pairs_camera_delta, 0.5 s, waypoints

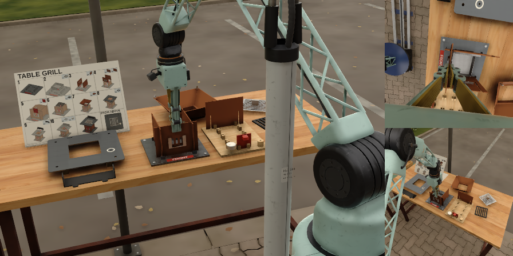R -60 -9 1774, 6 91 42, -27 -39 88, 3. Camera 852, -5 -90 -42

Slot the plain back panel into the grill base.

position x=+0 y=+3 z=+1 rotation rx=-0.1 ry=+0.1 rz=-0.1 grip=+19
